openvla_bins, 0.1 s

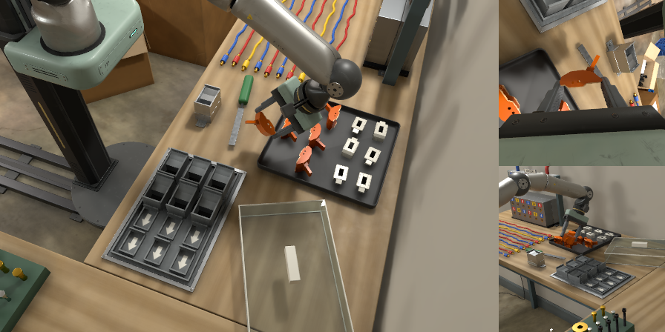R 46 -104 962, -58 27 77, -56 -82 -13, 61. Base. Camera 814, 2 -57 -82

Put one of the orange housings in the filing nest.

122 122 129 152 116 105 132 128 128 128
